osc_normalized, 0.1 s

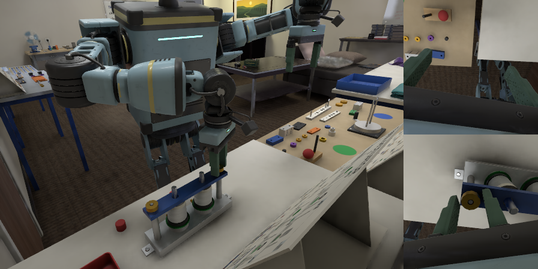R 491 -102 123, 0 0 -100, 53 -85 0, 36. L 394 298 313, 0 0 -100, 0 -100 0, 110. Base. Camera 900 -379 462, -78 44 -45, 51 86 -4

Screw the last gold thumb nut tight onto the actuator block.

[0.000, 0.000, 0.000, 0.000, 0.000, 0.005, 1.00, 0.000, 0.000, 0.000, 0.000, 0.000, 0.000, -1.00, 0.000, 0.000, 0.000]
